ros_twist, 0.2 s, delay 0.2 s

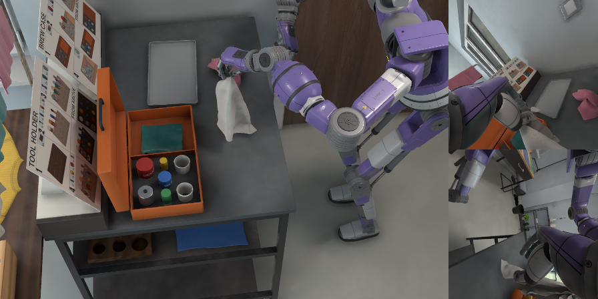R 395 -81 963, 58 27 -77, -43 90 0, 35, tips 15 22 124, 21 72 125, 4 72 125, -13 72 122. L 566 37 1073, 23 -19 -96, -73 61 -30, 0, tips 17 -35 123, 23 -49 125, 4 -45 125, -13 -47 122. Base. Camera 720 1359 2507, -6 -58 -81, -99 12 -2

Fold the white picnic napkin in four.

right_twist: {linear: {x: 0.000, y: 0.000, z: 0.000}, angular: {x: 0.00, y: 0.00, z: 0.00}}
right_gripper: {position: 0.035}
right_thumb: {thumb_x: 0.000, thumb_y: 0.000, thumb_z: 0.000}
right_index: {index_x: 0.000, index_y: 0.000, index_z: 0.000}
right_middle: {middle_x: 0.000, middle_y: 0.000, middle_z: 0.000}
right_ring: {ring_x: 0.000, ring_y: 0.000, ring_z: 0.000}
left_twist: {linear: {x: 0.009, y: 0.042, z: 0.122}, angular: {x: -0.16, y: -0.20, z: 0.52}}
left_gripper: {position: 0.000}
left_thumb: {thumb_x: 0.000, thumb_y: 0.000, thumb_z: 0.000}
left_index: {index_x: 0.000, index_y: 0.000, index_z: 0.000}
left_middle: {middle_x: 0.000, middle_y: 0.000, middle_z: 0.000}
left_ring: {ring_x: 0.000, ring_y: 0.000, ring_z: 0.000}
cmd_vel: {linear: {x: 0.000, y: 0.000}, angular: {z: 0.00}}
